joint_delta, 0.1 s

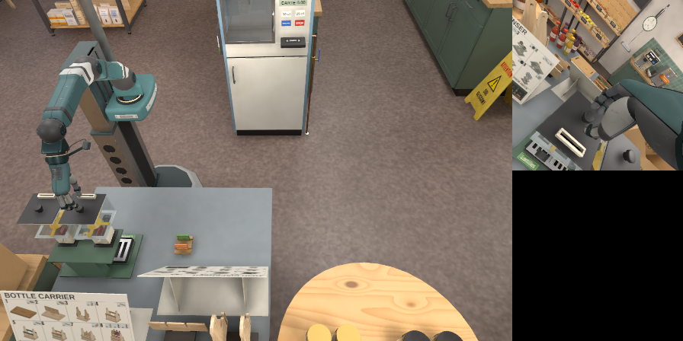R joints 86 43 50 50 1, 125 -727 1175, 1 1 -100, 6 -100 -1, 32, tips 15 23 125, 24 70 125, 6 70 125. Torso joints 664. Base. Camera 790 -1355 2067, -6 64 -76, 100 3 -5

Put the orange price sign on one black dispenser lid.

R502393676433498491t500505500i500495500m500494500 B500500500
